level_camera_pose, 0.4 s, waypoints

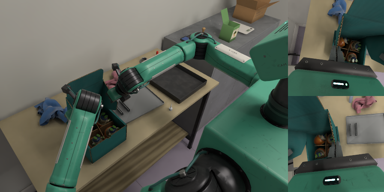R -107 662 698, -38 84 39, 72 1 70, 3. L -238 661 575, -38 84 39, 73 1 68, 3. Base. Camera 906, 3 68 74, 100 -4 0
R473666424462584539572501570003 L441665394462584539573501568003 B500500500

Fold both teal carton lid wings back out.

R473665425461583539571501570004 L440665394462584540573501568005 B500501500
